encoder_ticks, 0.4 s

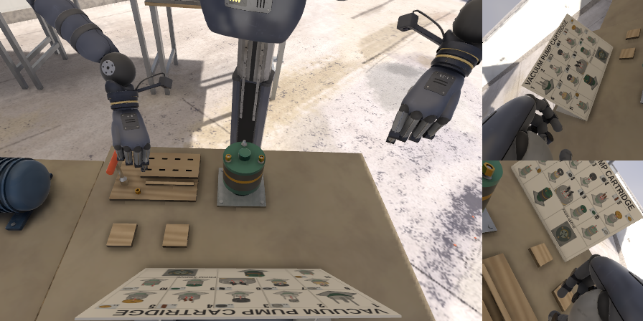R joints 85 53 -117 116 32 -39 52, 495 -170 976, 12 -10 -99, 77 64 3, 9, tips 15 29 124, 16 64 125, 7 43 74, -10 40 66, -22 39 59. L joints 39 102 -44 125 93 -43 3, 418 370 1150, 1 -1 -100, -91 42 -1, 15, tips 17 -26 106, 17 -68 108, 7 -44 74, -10 -40 66, -21 -39 59. Torso joints 838. Base. Camera 865 143 1490, -65 -11 -75, -23 97 6
3015,2649,713,3371,2407,1607,2644,9,15,29,124,16,64,125,7,43,74,-10,40,66,-22,39,59,2490,3210,1548,3476,3112,1554,2081,15,17,-26,106,17,-68,108,7,-44,74,-10,-40,66,-21,-39,59,838,0,0,2048

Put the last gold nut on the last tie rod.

3015,2631,591,3223,2431,1876,2433,9,15,30,125,16,64,125,7,44,74,-10,40,65,-22,39,59,2489,3211,1546,3476,3110,1556,2081,15,17,-26,107,17,-68,108,7,-44,74,-10,-40,66,-21,-39,59,839,0,0,2048
